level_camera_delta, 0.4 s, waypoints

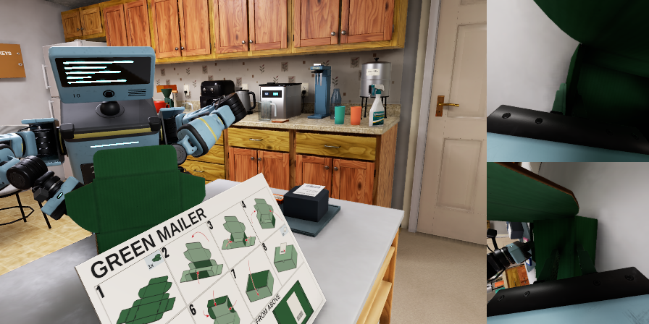R -417 369 849, 74 67 4, -57 67 -48, 33. L -202 430 936, 12 93 -35, -93 -2 -37, 8. Base. Camera 469, -1 25 97, 100 3 0

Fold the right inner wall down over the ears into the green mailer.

R520525511484513538532 L496501499502500500492 B500500500
